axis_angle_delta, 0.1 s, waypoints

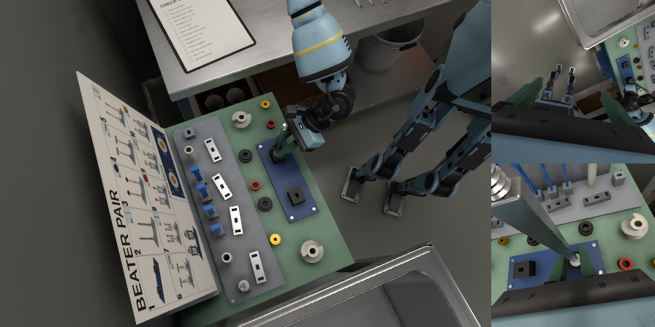R 295 -517 852, 45 -49 -75, -74 -67 0, 22. L 360 -61 1255, 0 0 -100, 0 -100 0, 110. Base. Camera 623 -480 1629, -31 -13 -94, -34 94 -1

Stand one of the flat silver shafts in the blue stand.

right position: 0.0 0.0 0.0; rotation: 1.00 0.08 0.03 0.1
left position: 0.0 0.0 0.0
base: 0.0 0.0 0.0
